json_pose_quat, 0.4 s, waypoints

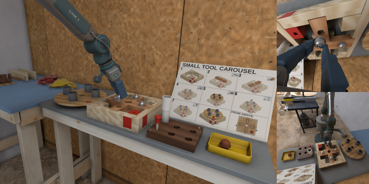R 684 -55 947, 47 -6 -88, 36 92 12, 27. Camera 102 -562 1182, 79 55 -28, 58 -82 4
{"arm": {"position": [0.684, -0.055, 0.947], "rotation": [0.243, 0.194, 0.950, 0.016], "gripper": 0.027}}

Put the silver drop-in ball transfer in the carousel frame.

{"arm": {"position": [0.684, -0.051, 0.932], "rotation": [0.242, 0.188, 0.952, 0.022], "gripper": 0.000}}
